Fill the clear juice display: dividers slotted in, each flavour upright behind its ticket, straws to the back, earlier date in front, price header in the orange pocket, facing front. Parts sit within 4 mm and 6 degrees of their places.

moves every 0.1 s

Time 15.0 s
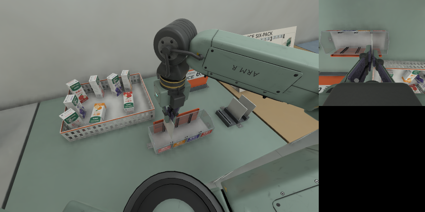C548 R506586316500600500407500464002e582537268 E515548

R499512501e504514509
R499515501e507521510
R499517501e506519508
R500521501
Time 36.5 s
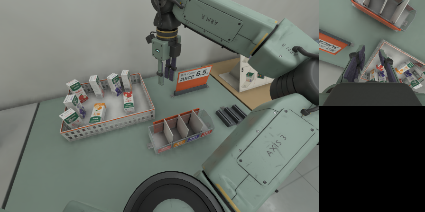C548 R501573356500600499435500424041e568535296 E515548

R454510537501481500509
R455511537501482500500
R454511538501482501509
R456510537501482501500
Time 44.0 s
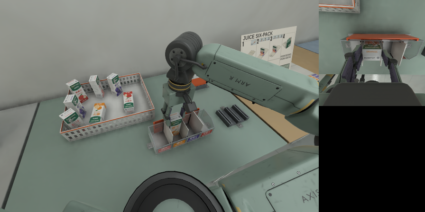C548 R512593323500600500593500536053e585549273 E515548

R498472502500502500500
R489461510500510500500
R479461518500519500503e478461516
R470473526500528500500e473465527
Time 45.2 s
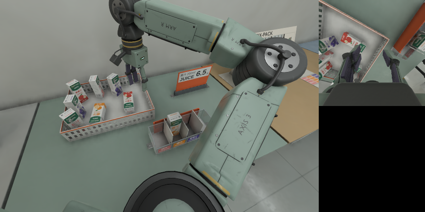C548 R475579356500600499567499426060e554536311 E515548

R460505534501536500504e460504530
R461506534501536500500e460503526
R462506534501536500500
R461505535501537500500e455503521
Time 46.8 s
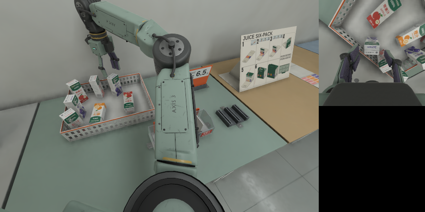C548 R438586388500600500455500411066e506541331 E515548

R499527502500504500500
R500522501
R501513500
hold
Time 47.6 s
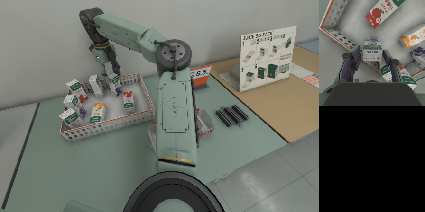C548 R438594388500600500452501412056e508545333 E515548

hold
hold
hold
hold
hold
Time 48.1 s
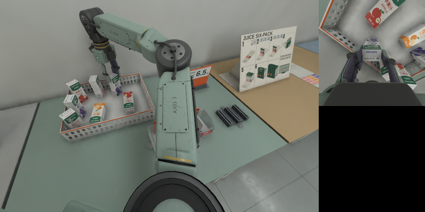C548 R438594388500600500452501412047e508545333 E515548

R503486498500498500500
R507473495500495500500
R517462487500488501500
R526462480500480500500
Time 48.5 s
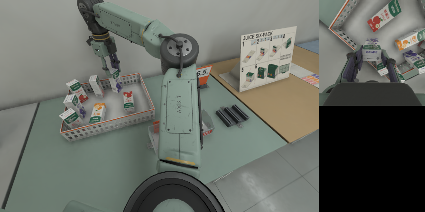C548 R443583385500600501463501407047e511541331 E515548

R536467474500474500500
R540474470499470500500
R544481468499468499500
R544485467499467499500
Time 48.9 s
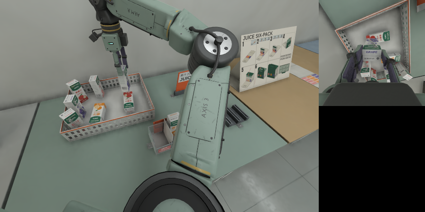C548 R456574375500600501499501400047e529536324 E515548

R545487466499466499500
R545487467499466500500
R546488467499466500500
R544488467499467499500
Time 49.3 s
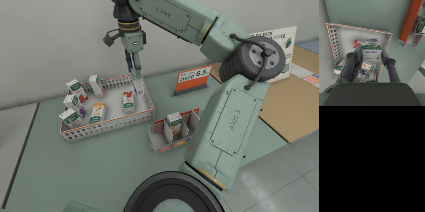C548 R477568359499600501550501413047e548537316 E515548

R544488467499466499500
R545487466499465499500e537503469
R545488467498467500500e536495461
R544487467499467499500e533494459
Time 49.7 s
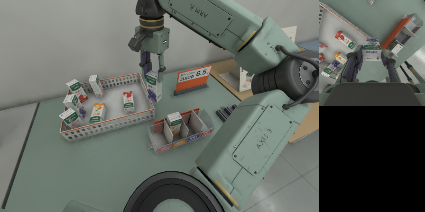C548 R495563346500600501584501446047e564539303 E515548

R545487467499466499500e532496456
R545488467499466499500e529498455
R546489467499466500500e527497450
R546489466499466500500e524496445
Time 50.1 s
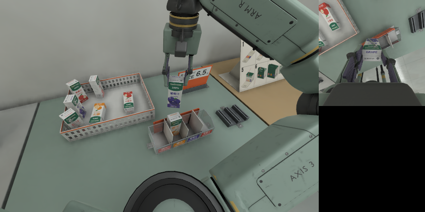C548 R514559332500600501600500492047e576538284 E515548

R545493466499467500500e521498443
R543497467499467500500e519507449
R534506475500474500500e516515464
R521513484500483500500e512517479
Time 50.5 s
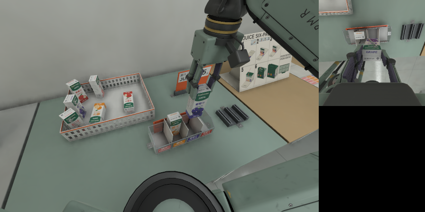C548 R528558322499600501596500529047e584540265 E515548

R511511492499491499500e507510489
hold
hold
hold
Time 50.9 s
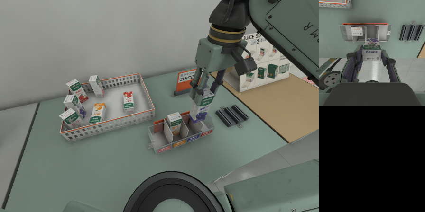C548 R531561319500600500593500536047e586543262 E515548

R500509501e500498492
R500519501e501497485
R500531500e504505486
R500538500e508516492
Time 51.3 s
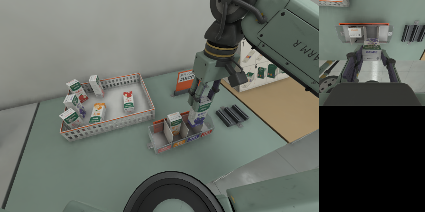C548 R531571320500600500593500536047e586543258 E515548

R500543500e509523496
R500544500e508523496
R500540500e507521496
R500534500e506518497
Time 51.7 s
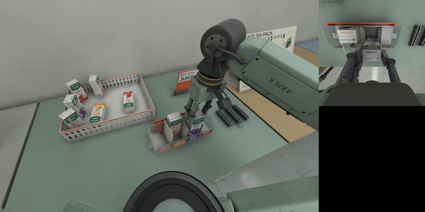C548 R531588320500600500593500536047e589552256 E515548

R500524500e504513498
R500515499e503509498
R500507500e501504499
R500501500
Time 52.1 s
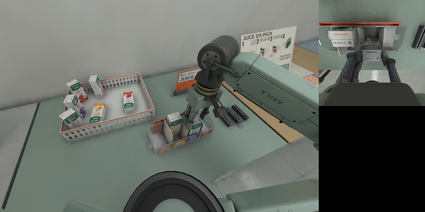C548 R531594320500600500593500536047e591556256 E515548

hold
hold
R500501500500500500510
R500501500500500501506
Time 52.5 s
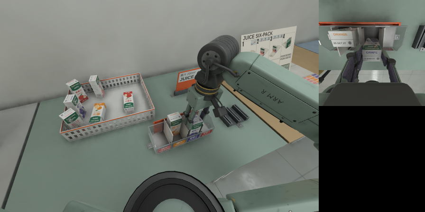C548 R531594320500600500593500536050e591556256 E515548

hold
R500499500500500500500
R500497500
R499486500
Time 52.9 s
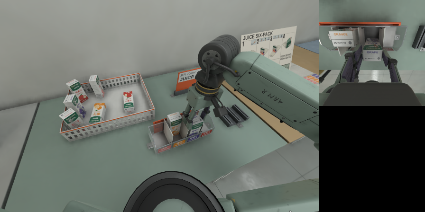C548 R531593320500600500593500536053e591556256 E515548

R497472500500502500500
R486462501500509500500
R473461502500517500503e484457512
R458473503500525500500e479451515
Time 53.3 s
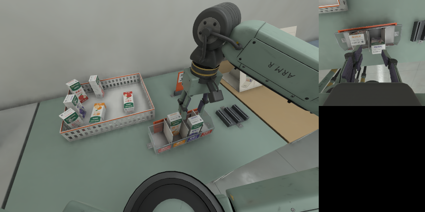C548 R525580320500600500597500524053e587545259 E515548

R448488503500532500504e477458524
R442499503500536500500e479474539
R443504504500536501500e480488548
R443505504500535501500e477494552
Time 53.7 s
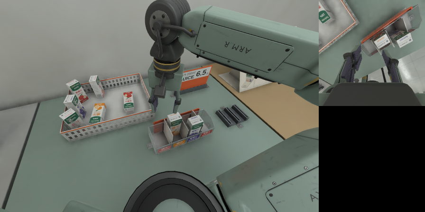C548 R503578321501600500597500476057e578532273 E515548

R443504504500535501500e472495553
R441504503500536501500e468496554
R442504504501536501504e463497552
R442505504501536500500e459499551
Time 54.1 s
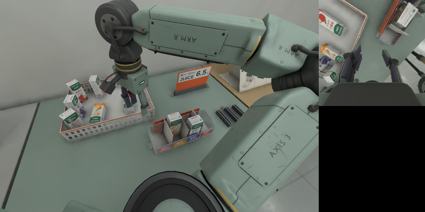C548 R476579323501600500569500428058e564529295 E515548

R441505504500537501506e455502549
R441505504500536501500e452505546
R440504504501537501500e448508544
R440504504501537501500e446511541
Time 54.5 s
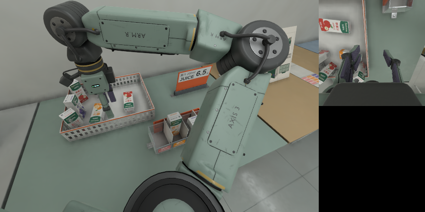C548 R452580324501600500524500403063e544530314 E515548

R443505504500536501503e446515536
R442505504500536501500e443519533
R443505504501535501500e442520527
R442505503501536501500e442510517
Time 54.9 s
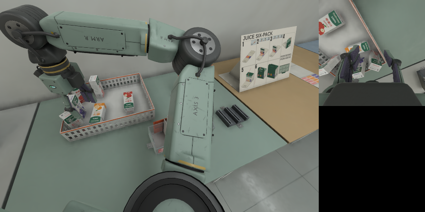C548 R431582325500600500480500402066e520537327 E515548

R444505504501535501500e444509511
R453503503501529501500e453506506
R466503503500521500503
R482502502500512500500
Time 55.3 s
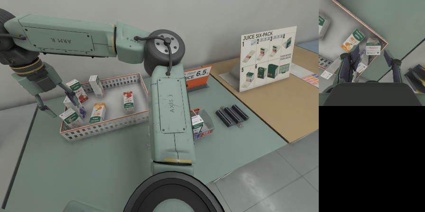C548 R412583326501600500442500418066e500539330 E515548

hold
hold
R500500501501500501500
hold
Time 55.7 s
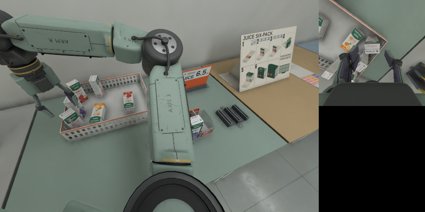C548 R410584327500600500439500421069e499538330 E515548

hold
hold
R499511500500497500500
R498522500500494500500
R499527500
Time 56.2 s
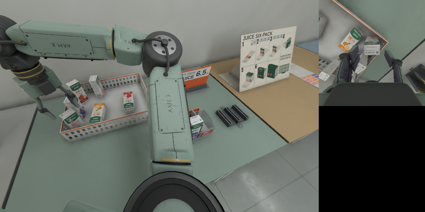C548 R410588327500600501442500418069e499541331 E515548

R500522500
R500513500
hold
hold
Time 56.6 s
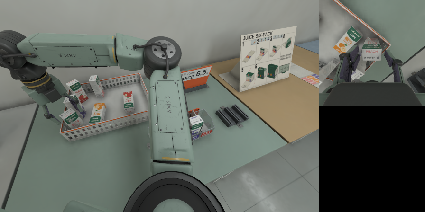C548 R410594327500600501443500418069e499543332 E515548

R500500500500500500475
hold
R500500500
hold
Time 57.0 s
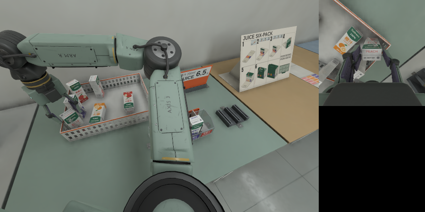C548 R410594327500600501443500418056e499543332 E515548

hold
hold
hold
hold
R500485500
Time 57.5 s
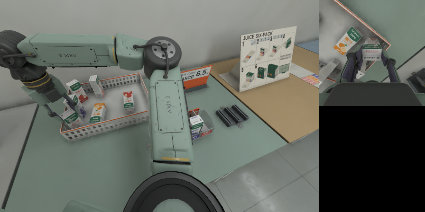C548 R410594327500600500443500418047e499543332 E515548

R500469500
R500453500
R500446499
R502441499500497500500
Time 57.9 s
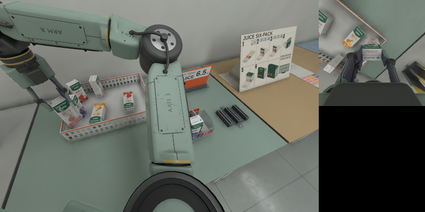C548 R410574327500600500443500418047e498536329 E515548

R507443499500493500500
R520453498500483500500
R533468496500473500500
R542483496500467500500
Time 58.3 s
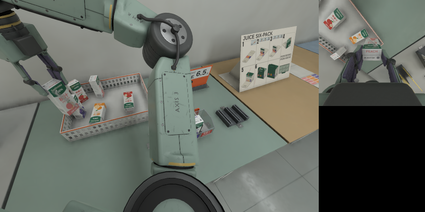C548 R420557325499600501469500405047e502530325 E515548

R543494496499465499500e533517508
R543501496499464499500e532521509
R544504495500463499500e538513502
R544504495500463499500e543505494
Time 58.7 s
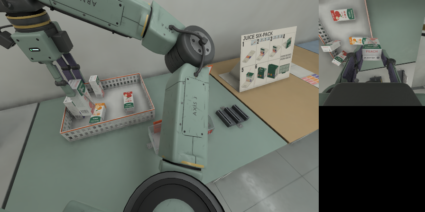C548 R437557324500600501520501402047e516536328 E515548

R544503495500463499500e544503491
R544503495499463499500e544501487
R543503495499464499500e544500484
R544503495499463499500e543504483
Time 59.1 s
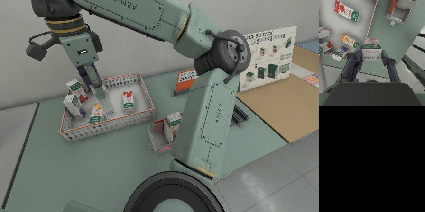C548 R455558322500600500566500425047e535536323 E515548

R544503496500464500500e543504480
R544503496500464500500e544502475
R543503495500464499500e542500471
R543503495499463499500e539501470
